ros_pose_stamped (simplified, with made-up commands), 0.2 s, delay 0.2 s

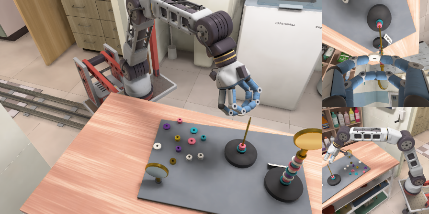R 1032 -69 1089, 62 -6 -79, 8 100 0, 22, tips 19 -20 132, 18 18 131, -18 7 127, -18 -6 127. Base. Camera 1261 -529 1607, -57 41 -71, 64 76 -7
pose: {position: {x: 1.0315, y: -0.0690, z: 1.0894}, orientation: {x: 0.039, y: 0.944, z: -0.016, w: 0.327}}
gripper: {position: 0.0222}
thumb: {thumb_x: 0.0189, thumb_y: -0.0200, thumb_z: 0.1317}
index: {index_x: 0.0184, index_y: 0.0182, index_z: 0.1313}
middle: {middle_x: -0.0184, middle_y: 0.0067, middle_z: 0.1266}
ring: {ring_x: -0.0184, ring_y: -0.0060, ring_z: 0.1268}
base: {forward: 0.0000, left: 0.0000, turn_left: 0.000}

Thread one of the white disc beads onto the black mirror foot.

pose: {position: {x: 1.0594, y: -0.0522, z: 1.0899}, orientation: {x: 0.028, y: 0.943, z: -0.011, w: 0.331}}
gripper: {position: 0.0077}
thumb: {thumb_x: 0.0179, thumb_y: -0.0098, thumb_z: 0.1259}
index: {index_x: 0.0184, index_y: 0.0029, index_z: 0.1237}
middle: {middle_x: -0.0184, middle_y: 0.0026, middle_z: 0.1244}
ring: {ring_x: -0.0184, ring_y: -0.0016, ring_z: 0.1243}
base: {forward: -0.0001, left: -0.0001, turn_left: 0.000}
